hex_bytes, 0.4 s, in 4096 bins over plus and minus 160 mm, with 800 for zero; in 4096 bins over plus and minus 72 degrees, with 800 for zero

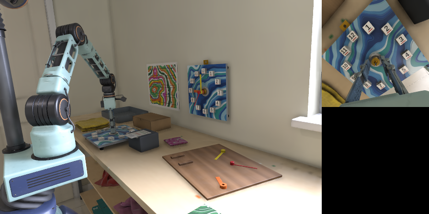R -299 341 1258, 1 100 1, 16 0 -99, 39. Base. Camera 404, -1 18 98, 100 7 0

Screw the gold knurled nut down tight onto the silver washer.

7F57FE7FE8077F224AB80800800800
